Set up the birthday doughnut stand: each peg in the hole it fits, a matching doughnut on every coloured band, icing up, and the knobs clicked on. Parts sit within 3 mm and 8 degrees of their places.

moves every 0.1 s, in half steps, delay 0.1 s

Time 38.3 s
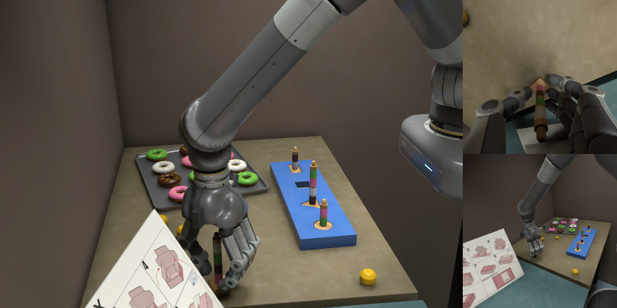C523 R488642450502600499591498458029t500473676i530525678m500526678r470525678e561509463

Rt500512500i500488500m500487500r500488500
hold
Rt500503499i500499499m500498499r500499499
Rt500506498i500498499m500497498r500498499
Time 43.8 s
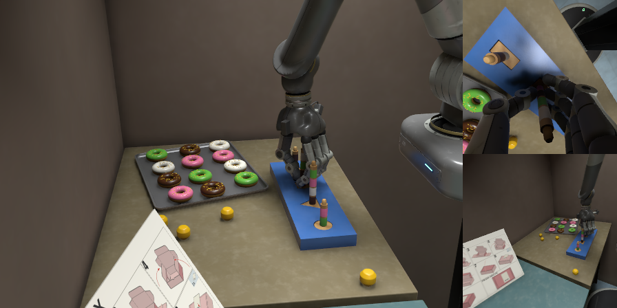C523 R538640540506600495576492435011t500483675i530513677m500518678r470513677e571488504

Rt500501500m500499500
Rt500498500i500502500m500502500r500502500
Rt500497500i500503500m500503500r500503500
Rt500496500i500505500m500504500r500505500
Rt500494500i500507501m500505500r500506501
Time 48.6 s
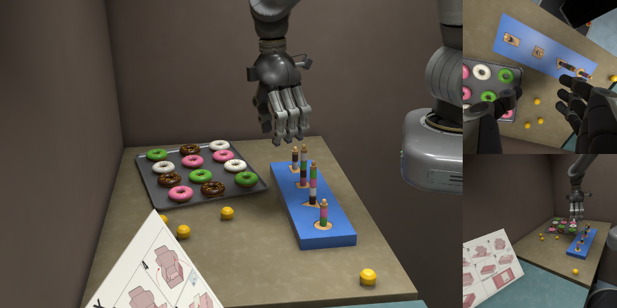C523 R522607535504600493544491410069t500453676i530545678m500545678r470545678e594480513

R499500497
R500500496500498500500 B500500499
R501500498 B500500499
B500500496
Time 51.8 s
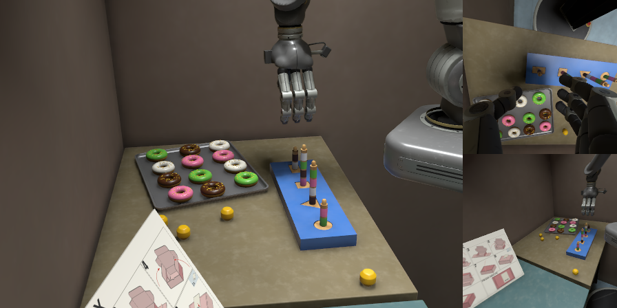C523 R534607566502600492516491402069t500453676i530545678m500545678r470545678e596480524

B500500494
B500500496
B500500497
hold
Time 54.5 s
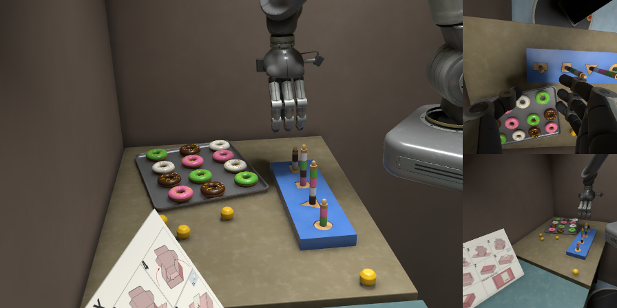C523 R525615564503600494506493400069t500453676i530545678m500545678r470545678e582484523

R427566472507522498500
R429566474507522498500
R437562475504520500500
R447554481504516500500
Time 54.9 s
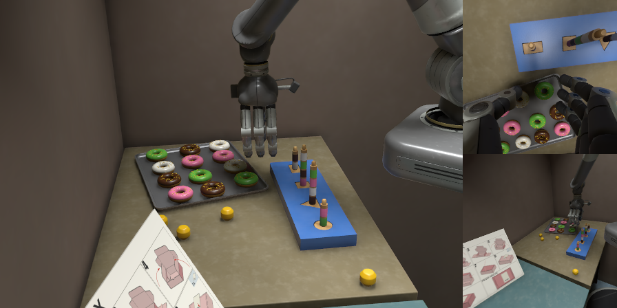C523 R510630559505600497489498401069t500453676i530545678m500545678r470545678e563494518

R468540489
R485526494501504503500
R496512499
hold
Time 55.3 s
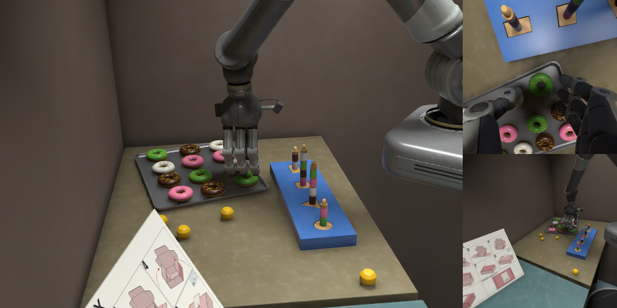C523 R503638556505600499483500402069t500453676i530545678m500545678r470545678e557499517

R500500500
hold
hold
R500506500
R500514500
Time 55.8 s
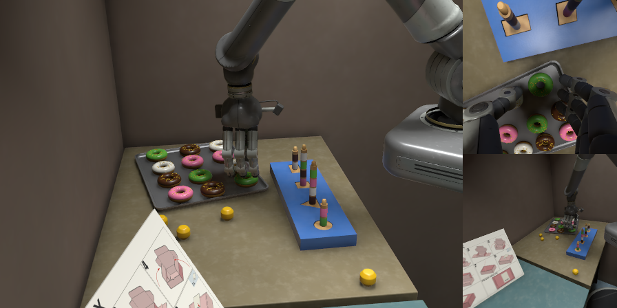C523 R503638556504600499483500402069t500453676i530545678m500545678r470545678e556499517

R502524501
R502528501
R499524502
R499516502
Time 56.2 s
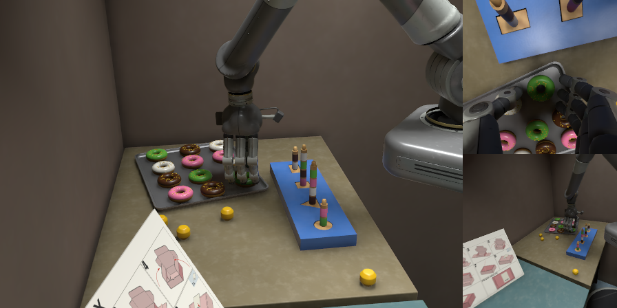C523 R503644557505600499483500402069t500453676i530545678m500545678r470545678e553501518

R502508505
R502502512
R502500516
R503502514
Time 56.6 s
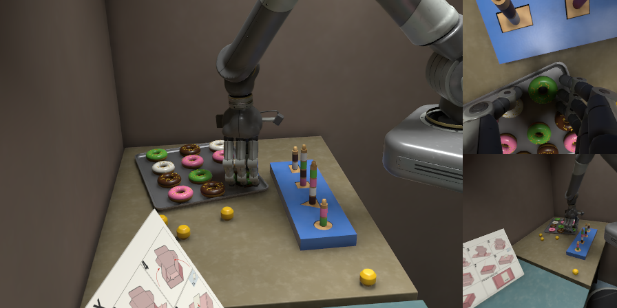C523 R504645559504600499483500402069t500453676i530545678m500545678r470545678e552502519

R501508503
R498512493
R499510491
R500512494
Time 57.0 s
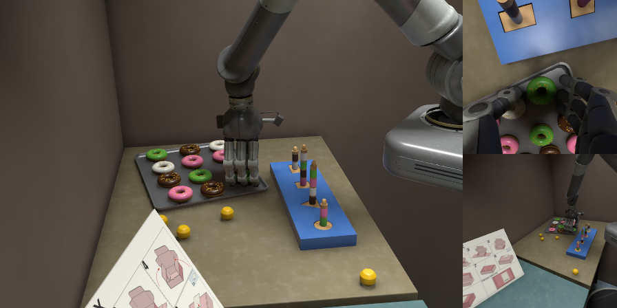C523 R504646559504600500482501402071t500451675i530545678m500545678r470545678e552503518

Rt500507500i500495500m500495500r500495500
Rt500510501
Ri500495500m500495500r500495500
Rt500505501i500495500m500495500r500495500
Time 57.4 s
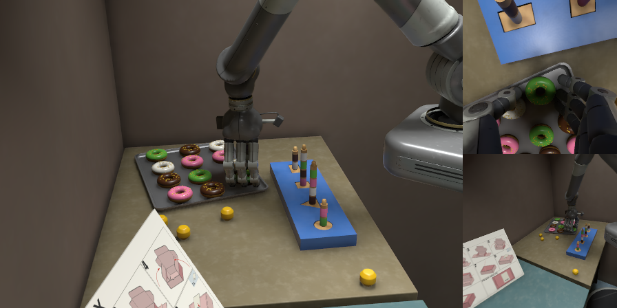C523 R504646559505600501483502402064t500454676i530541678m500542678r470541678e551503517

Rt500505500i500496500m500495500r500495500
Rt500505500
R500510496494500500500i500498500r500498500
hold
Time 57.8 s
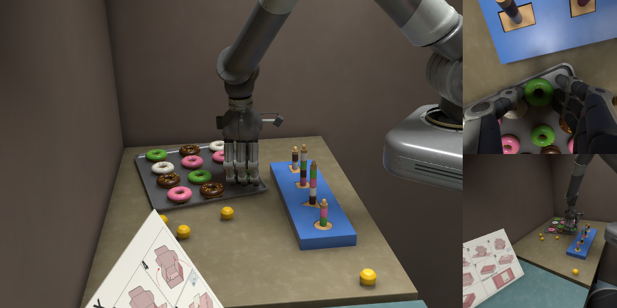C523 R504646559505600501483502402058t500456676i530537678m500537678r470537678e551503517

Rt500501500
R501510498t500504500i500498500m500498500r500498500
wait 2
Rm500498500
Rt500504500r500499500
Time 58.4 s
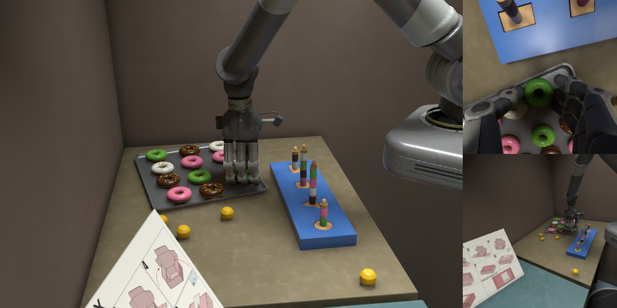C523 R504646559505600501483502402056t500457675i530535678m500537678r470534678e551503517

hold
R501504496i500499500
R501494496
R506478491t500504500m500497500r500499500
R512456479497502501500t500503500i500499500m500496499
R525446458498504499500t500503500i500498500r500498500e553458484
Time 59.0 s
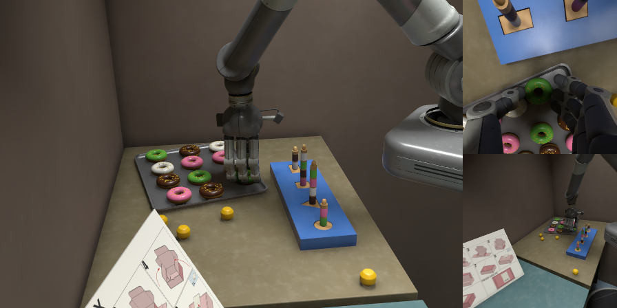C523 R504643557505600499482500402052t500460676i530534678m500535678r470534678e553502517

R535444438498506499500t500503500m500497500r500498500
R543446429498508499500t500505500i500498500
R547448424498508499500t500501500m500500501
R548452422498508499500t500503500i500497500m500499500r500498500
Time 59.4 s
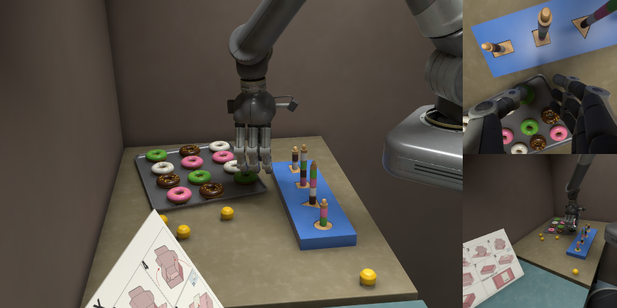C523 R514629541504600498477499403045t500464676i530532678m500532678r470532678e572489511

R548454422499510497500t500501500i500499500r500499500
R535468443t500502500r500501500
R514488475i500501500r500501500
hold
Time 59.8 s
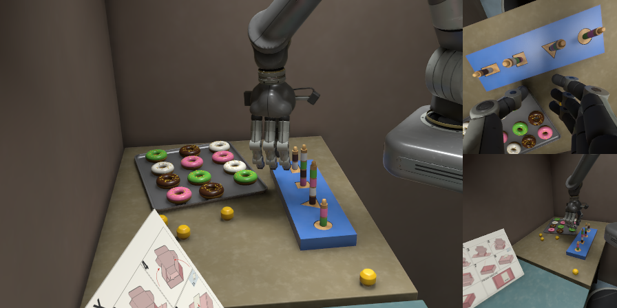C523 R521622529504600497473499404043t500465676i530531678m500532678r470532678e585484509

hold
hold
R497502507500504500500t500497500i500504500m500504500r500504500
R492504516500508500500t500488500i500512500m500512500r500512500
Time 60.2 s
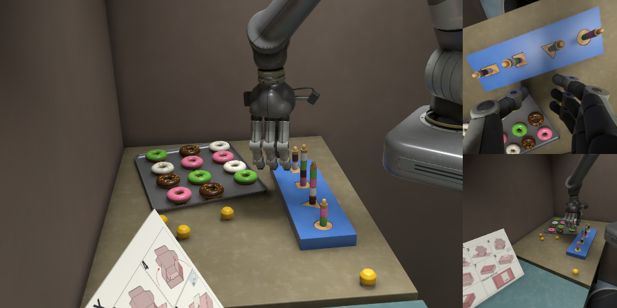C523 R520622530505600497471499404043t500465676i530532678m500532678r470532678e584484509

R487506523500514500500t500487500i500513500m500513500r500513500
R483508528501522503500
R481510531501530503500
R480510535501534503500
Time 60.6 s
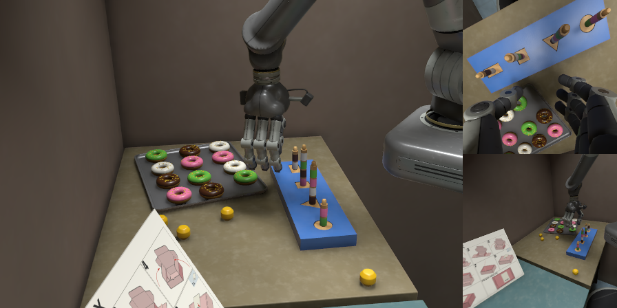C523 R517624536504600497456499410067t500454676i530544678m500544678r470545678e579486509

R479510537501534503500
R479510537501536503500
R482512536502536501500
R479512537502534501500
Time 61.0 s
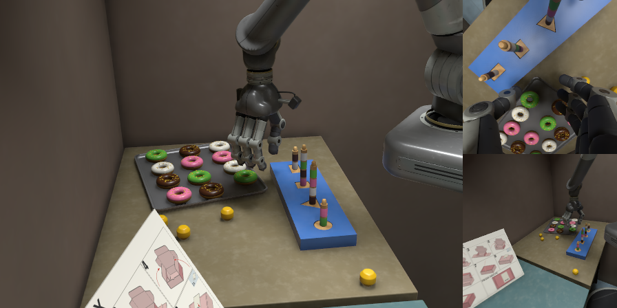C523 R512626544502600497433499425068t500453676i530545678m500545678r470545678e572489509

R479512537504534501500
R479512537503536503500
R480512535501534503500
R480514535502534501500
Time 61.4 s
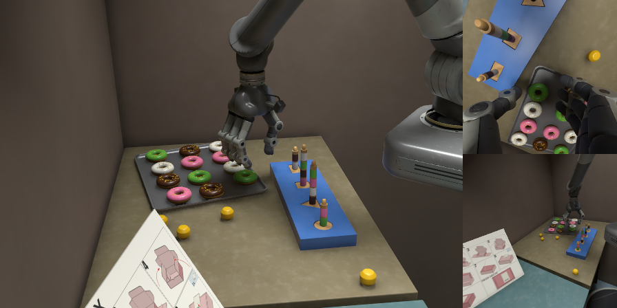C523 R508629552500600498416499446069t500453676i530545678m500545678r470545678e565493509

R482514529502530501500
R484514524502524501500
R490516520502516501500
R493518512502508501500
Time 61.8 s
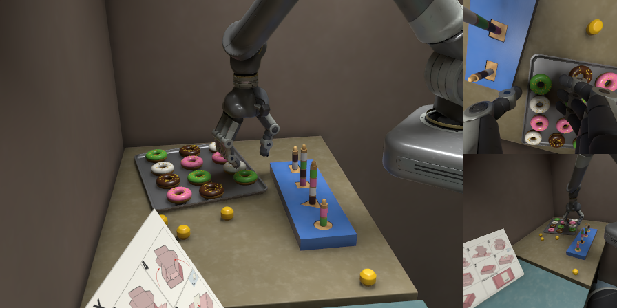C523 R505632557500600499408500462069t500453676i530545678m500545678r470545678e560497509

R496512505
hold
hold
hold
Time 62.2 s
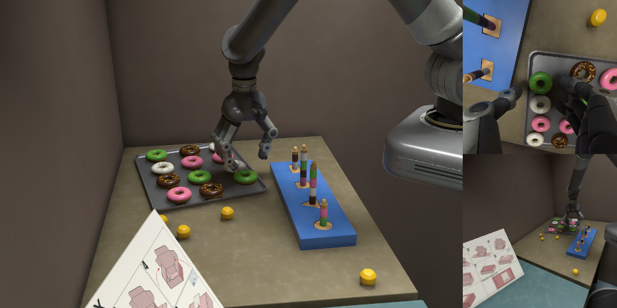C523 R504634558500600500407500464069t500453676i530545678m500545678r470545678e558499509

hold
R496500500500496500500
R491500501500490500500
R488500502500482500500
R488500502500474500500
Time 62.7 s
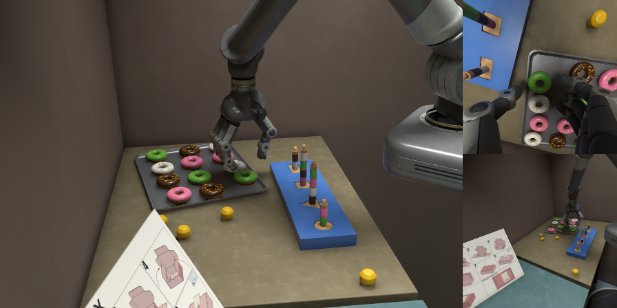C523 R503634559500600500409500459069t500453676i530545678m500545678r470545678e557499510

R489500500500468500500
R489500500500464500500e502496518
R491500501500462500500e502496518
R488498502499462502500
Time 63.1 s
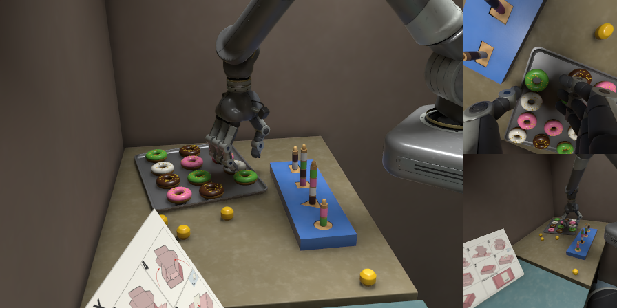C523 R500634559500600500422500437069t500453676i530545678m500545678r470545678e557499513

R489498500499462502500
R489500500500462500500
R489500500500464500500
R489500500500464500500
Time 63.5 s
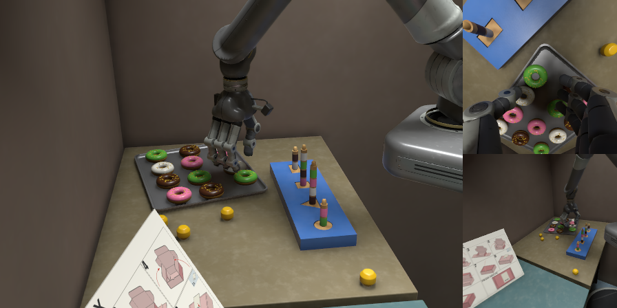C523 R498634559500600500444499417069t500453676i530545678m500545678r470545678e556499515

R489500500500462500500
R490500503500462500500
R488500502500464500500
R489500500500464500500
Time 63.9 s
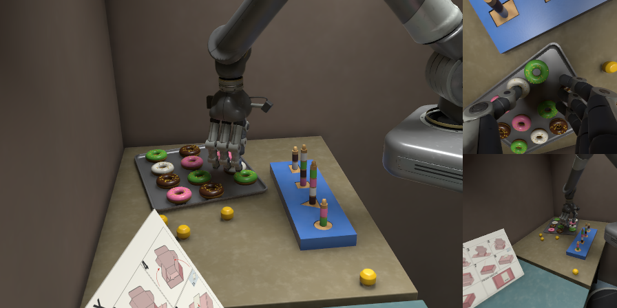C523 R496634559500600499467499406069t500453676i530545678m500545678r470545678e556499517

R489500500500462500500
R489500500500462500500
R490500503502464501500
R489500500499464502500
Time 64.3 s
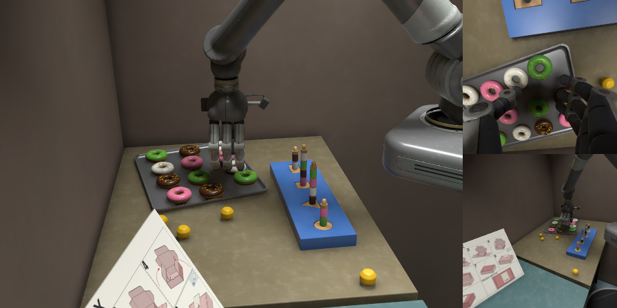C523 R493634559500600500499500400069t500453676i530545678m500545678r470545678e555500519

R489500500499462502500
R490500503500462500500e494506500
R489500500500464500500
R489500500500464500500
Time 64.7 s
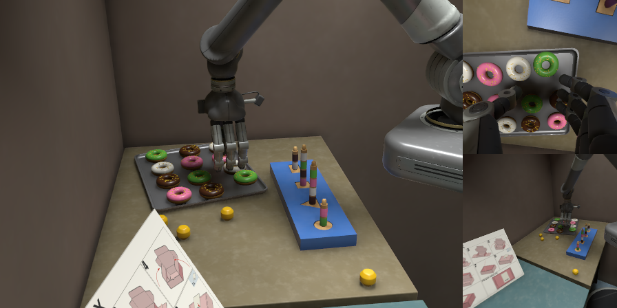C523 R491634560500600500528500404069t500453676i530545678m500545678r470545678e554501520

R490500503500462500500e494506498
R490500503500462500500e492506493
R488500497500464500500e496504500
R487498499500464500500
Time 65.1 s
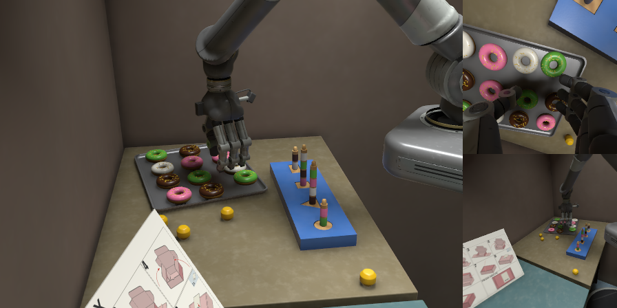C523 R488634560500600500554499416069t500453676i530545678m500545678r470545678e553502520

R490500503500462500500
R491500501500462500500e493504495
R489500500499464502500e492506493
R487500499499464502500e497504503
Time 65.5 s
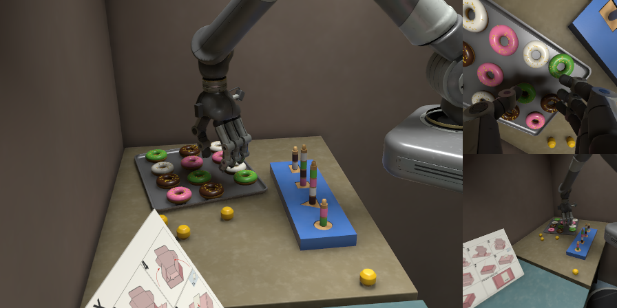C523 R486634560500600500576499435069t500453676i530545678m500545678r470545678e551503521

R488500502502464501500e496504505
R491500501502462501500e493506495
R490500498500462500500e493506495
R489500500500462500500
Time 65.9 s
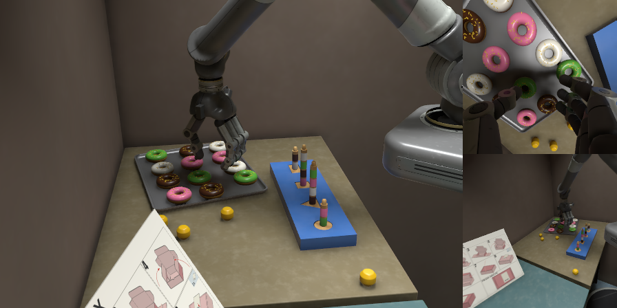C523 R483634560500600500592500460069t500453676i530545678m500545678r470545678e550504521

R488500502500464500500
R491502501500464500500e493508497
R490502503500462500500e491508494
R489500500500462500500
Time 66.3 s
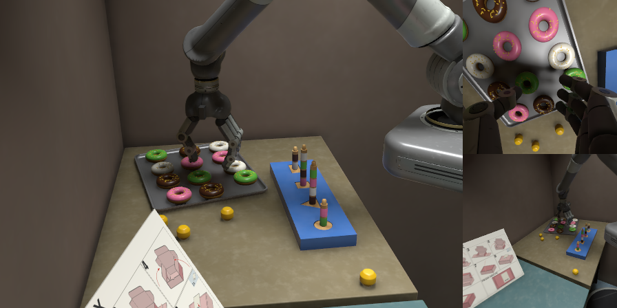C523 R481635560500600500599500488069t500453676i530545678m500545678r470545678e549506521

R489500500500464500500
R489502500500464500500e495506502
R488502502500462500500e493508495
R488502502500462500500e494506498
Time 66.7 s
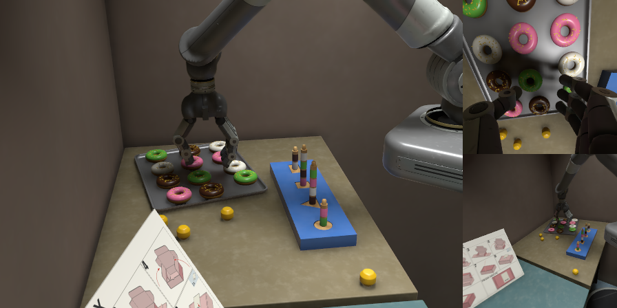C523 R479635560501600500599499513069t500453676i530545678m500545678r470545678e548507522

R490502503499464502500
R491500501499464502500e496504500
R489500500500462500500e492508493
R488502497500466500500
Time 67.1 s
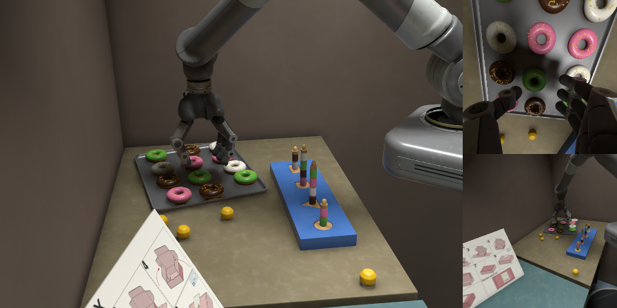C523 R476635561500600500591500541069t500453676i530545678m500545678r470545678e546508522

R495504502500480500500
hold
hold
R499498497
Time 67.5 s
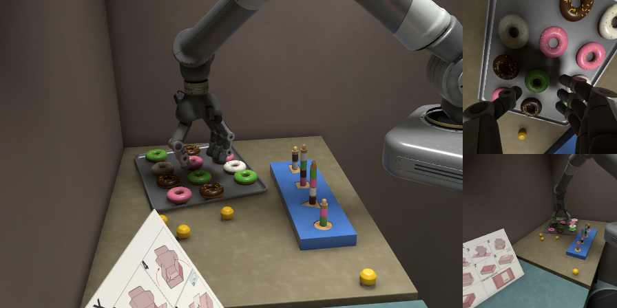C523 R475636561500600500583500556069t500453676i530545678m500545678r470545678e545509522

R498500499500498500500
R496502500500488500500
R493506502500478500500
R491508501500480500500
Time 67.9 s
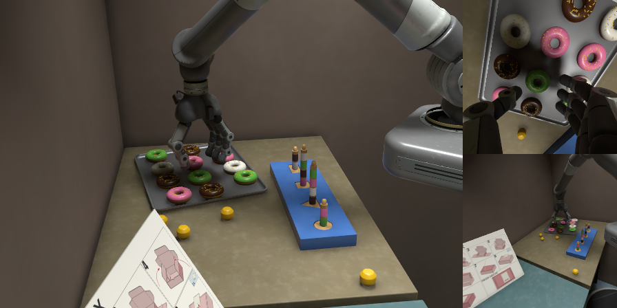C523 R474636561500600500579500561069t500453676i530545678m500545678r470545678e545510523

R494510500500488500500e492510493
R497508501e492508486
Re496506488
hold
